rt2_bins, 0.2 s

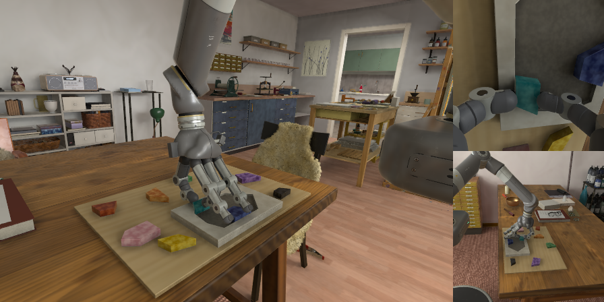R 476 242 795, -19 -2 -98, -97 -12 19, 21, tips 0 -25 158, 30 114 166, 0 20 160, -30 114 166. Camera 42 543 1070, 73 -63 -27, -64 -77 4

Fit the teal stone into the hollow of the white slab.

0 128 128 128 128 128 128 218 128 126 129 128 123 132 128 131 129 128 123 132
